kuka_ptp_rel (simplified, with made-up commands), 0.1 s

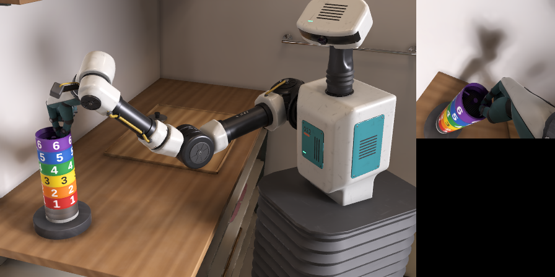R joints 80 -5 61 -42 -105 42, 670 -289 1061, 6 -10 -99, 51 -85 12, 0, tips 16 40 124, 16 54 126, 6 45 63, -10 43 56, -22 41 51. Torso joints 227. Base. Camera 823 805 1543, -42 -81 -42, -89 44 4

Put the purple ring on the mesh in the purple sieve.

PTP_REL {A1 0.02, A2 0.01, A3 -0.08, A4 0.02, A5 0.03, A6 0.03}
